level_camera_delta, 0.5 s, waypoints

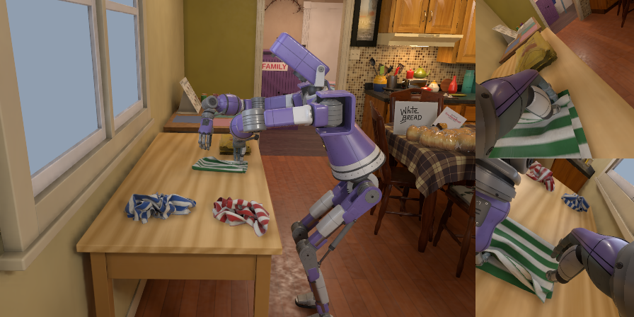R -137 547 1937, 2 100 9, -19 9 -98, 30, tips 15 24 125, 21 69 126, 4 69 125, -13 70 121. L 32 629 1935, 0 100 0, 5 0 -100, 1, tips 15 -41 123, 20 -58 125, 4 -57 125, -13 -54 122. Base. Camera 1450, 1 30 95, 100 -2 0

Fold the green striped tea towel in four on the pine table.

R500498500500501501501t500500500i500500500m500500500 L500497501496500500499t500501500i500502499m500499500r500496500 B500500500
